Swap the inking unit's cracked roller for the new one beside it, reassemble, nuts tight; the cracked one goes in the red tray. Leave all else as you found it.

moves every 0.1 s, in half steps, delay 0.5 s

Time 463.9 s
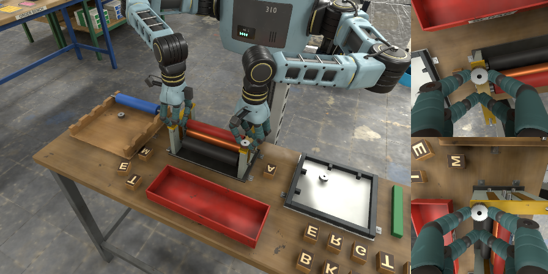C543 R477627406500600500533500594020t519482631i519518631m481505627r481494627e445564475 L527627386500600500416500554019t518517631i519482631m481494627r481505627e603580396

R482498513500354500500 L486498485499354498500
R479498508500354500500 L491498482500356500500
R479498504500354500500 L495498480500356500500
R479498499500354500500 L499498480498356501500
R479498495500354500500 L504498480498356501500
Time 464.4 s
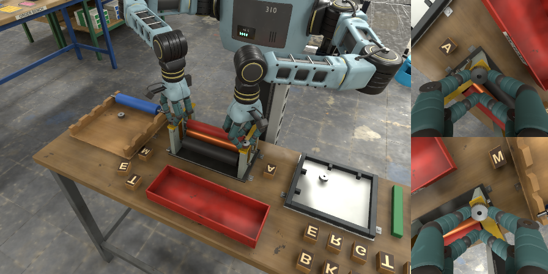C543 R476627410500600500432500574020t519482631i519518631m481505627r481494627e442567479 L522627386500600500412500452019t518517631i519482631m481494627r481505627e598581396

R481498489500354500500 L508498480498356501500
R486498485498354501500 L513498482500356500500
R489498483498354501500e509502487 L517498485500354500500
R493498481500362500500 L519498488500362500500
R497498486500402500500 L515498495500402500500
